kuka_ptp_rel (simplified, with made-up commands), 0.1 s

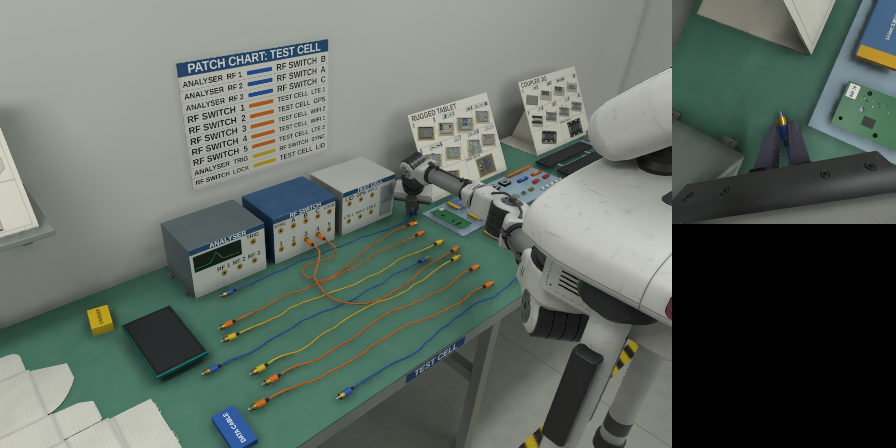R joints 47 85 -86 44 64 -73 53, 924 -368 815, 25 -34 -91, -80 -60 0, 13. Torso joints 582. Base. Camera -65 755 1666, 66 -54 -52, -62 -78 2

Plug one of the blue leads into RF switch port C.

PTP_REL {A1 0.57, A2 0.73, A3 0.51, A4 1.43, A5 0.03, A6 -1.22, A7 0.43}
GRIP(0.7)
